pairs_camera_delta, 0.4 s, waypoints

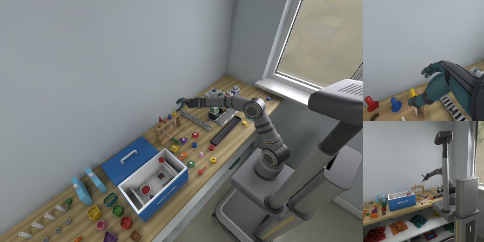R -27 -99 1230, -67 50 55, 1 -74 68, 64, tips 13 1 104, 20 77 105, 5 77 105. Base. Camera 1059, -6 -67 -74

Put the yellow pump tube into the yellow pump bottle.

position x=+10 y=+0 z=+11 rotation rx=+0.0 ry=+0.4 rz=+0.4 grip=-22 thumb thumb_x=+0 thumb_y=+14 thumb_z=+0 index index_x=+0 index_y=-12 index_z=+0 middle middle_x=+0 middle_y=-12 middle_z=+0 | base forward=+0 left=+0 turn_left=+0.0
